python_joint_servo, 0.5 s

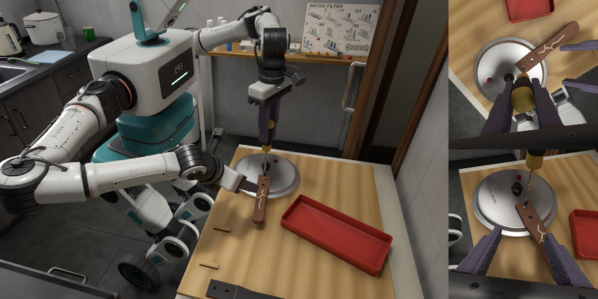R joints 94 77 -102 124 -70 42 -35, 418 -164 109, 24 67 -71, 94 -34 0, 70. L joints 111 -2 -93 69 -69 94 -129, 455 -66 214, 0 0 -100, -34 -94 0, 29. Torso joints 203. Base. Camera 619 -763 686, -32 74 -59, 93 38 -3
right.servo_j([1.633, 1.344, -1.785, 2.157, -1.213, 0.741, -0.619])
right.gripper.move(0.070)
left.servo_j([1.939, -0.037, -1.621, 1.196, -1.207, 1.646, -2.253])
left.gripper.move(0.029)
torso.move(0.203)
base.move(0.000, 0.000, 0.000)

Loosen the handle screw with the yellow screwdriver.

left.servo_j([1.932, -0.034, -1.625, 1.207, -1.212, 1.636, -2.248])
left.gripper.move(0.000)
